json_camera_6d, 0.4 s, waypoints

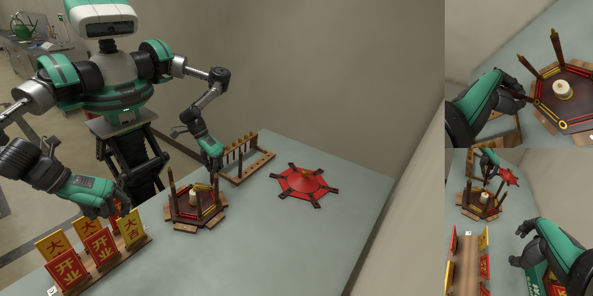R -281 160 578, 1 83 56, 98 -13 17, 52, tips 15 13 124, 24 80 125, 6 81 125, -10 40 66, -22 39 59. L -39 83 894, 1 83 55, -80 -32 51, 7, tips 15 -34 124, 24 -56 125, 6 -55 126, -10 -42 56, -22 -42 51. Base. Camera 689, -1 -83 -55
{"right": {"position": [-0.281, 0.160, 0.578], "rotation": [-0.219, -0.545, 0.809, 0.976, -0.133, 0.174], "gripper": 0.052, "thumb": [0.015, 0.013, 0.124], "index": [0.024, 0.080, 0.125], "middle": [0.006, 0.081, 0.125], "ring": [-0.010, 0.040, 0.066], "little": [-0.022, 0.039, 0.059]}, "left": {"position": [-0.039, 0.083, 0.894], "rotation": [-0.602, 0.450, -0.660, -0.799, -0.324, 0.508], "gripper": 0.007, "thumb": [0.015, -0.034, 0.124], "index": [0.024, -0.056, 0.125], "middle": [0.006, -0.055, 0.126], "ring": [-0.010, -0.042, 0.056], "little": [-0.022, -0.042, 0.051]}, "base": [0.000, 0.000, 0.000]}

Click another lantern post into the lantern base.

{"right": {"position": [-0.281, 0.160, 0.577], "rotation": [-0.218, -0.545, 0.809, 0.976, -0.133, 0.174], "gripper": 0.052, "thumb": [0.015, 0.013, 0.124], "index": [0.024, 0.080, 0.125], "middle": [0.006, 0.081, 0.125], "ring": [-0.010, 0.041, 0.065], "little": [-0.021, 0.039, 0.059]}, "left": {"position": [-0.045, 0.094, 0.897], "rotation": [-0.601, 0.460, -0.653, -0.799, -0.314, 0.513], "gripper": 0.000, "thumb": [0.017, -0.053, 0.117], "index": [0.022, -0.046, 0.121], "middle": [0.005, -0.046, 0.121], "ring": [-0.011, -0.042, 0.056], "little": [-0.021, -0.041, 0.052]}, "base": [0.000, 0.000, 0.000]}
